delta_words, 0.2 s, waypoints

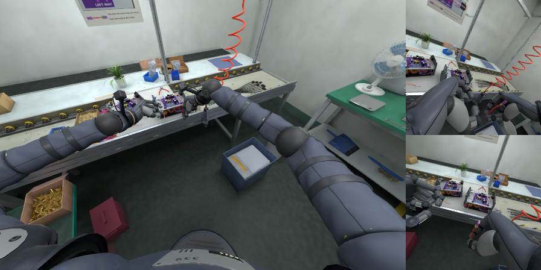R -90 431 505, -39 90 -17, -33 4 94, 0, tips 14 39 124, 17 55 125, 7 45 63, -10 43 56, -22 42 51. L -174 373 477, 83 44 35, 39 0 -92, 8, tips 18 -30 107, 18 -63 108, 6 -44 74, -9 -40 66, -21 -39 60. Base. Head 6 49. Camera 744, 0 75 66, 100 0 0

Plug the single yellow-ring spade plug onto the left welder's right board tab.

R away 1t501510497i501491497m500500500r500500500l501499501 L right 0 open 1t500500500i500500500m500500500r500501500l500500500 B502500502
